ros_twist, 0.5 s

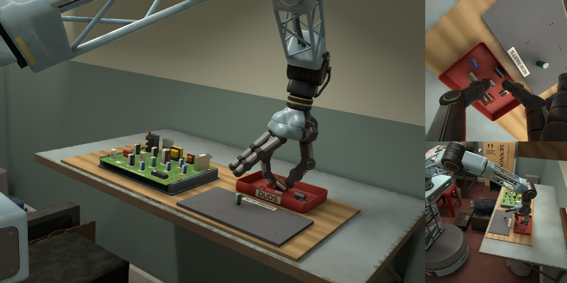R 858 22 868, -10 6 -99, -82 56 11, 23, tips 0 -24 175, 30 124 158, 0 22 178, -30 118 163. Base. Camera -1 -534 1213, 71 66 -26, 69 -72 8

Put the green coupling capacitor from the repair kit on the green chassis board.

twist: {linear: {x: -0.188, y: 0.050, z: 0.017}, angular: {x: -0.05, y: -0.10, z: 0.00}}
gripper: {position: 0.023}
thumb: {thumb_x: 0.000, thumb_y: 0.000, thumb_z: 0.000}
index: {index_x: 0.000, index_y: 0.000, index_z: 0.000}
middle: {middle_x: 0.000, middle_y: 0.000, middle_z: 0.000}
ring: {ring_x: 0.000, ring_y: 0.007, ring_z: -0.005}
cmd_vel: {linear: {x: 0.000, y: 0.000}, angular: {z: 0.000}}
